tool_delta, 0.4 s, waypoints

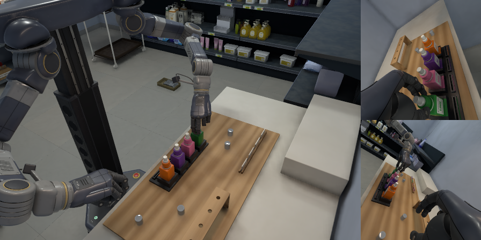R -203 572 410, 27 94 20, 75 -34 57, 36, tips 15 22 124, 24 72 125, 6 72 125, -10 40 66, -22 40 59. L 33 686 801, 1 100 1, 13 -1 99, 19, tips 16 -30 124, 24 -64 125, 5 -64 125, -10 -41 57, -22 -41 52. Base. Camera 803, -3 63 78, 100 5 0

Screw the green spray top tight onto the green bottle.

R500500500500500500499t500500500m500500500r500500500l500500499 L501499500501500588484t500481494i499509497m500508497r499499499l500500500 B500500500
